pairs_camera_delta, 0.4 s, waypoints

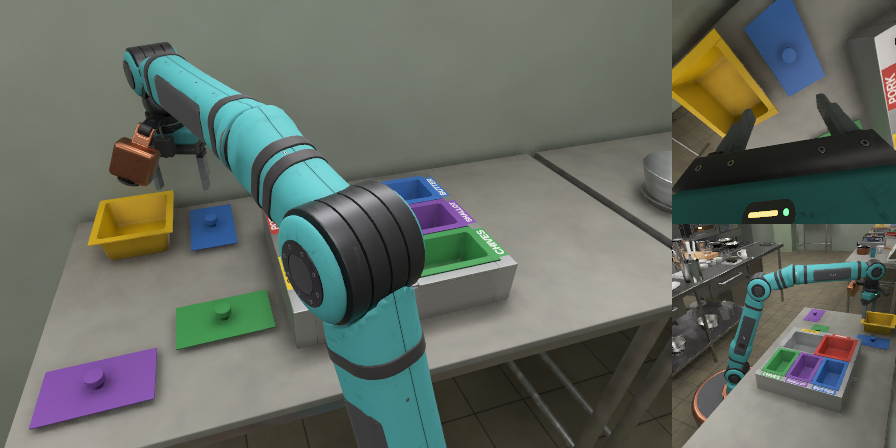R -312 -84 892, 2 82 57, 100 1 -5, 86. Camera 585, -1 -82 -57

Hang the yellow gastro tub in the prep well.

position x=-115 y=+12 z=+20 rotation rx=-0.4 ry=-14.3 rz=-9.9
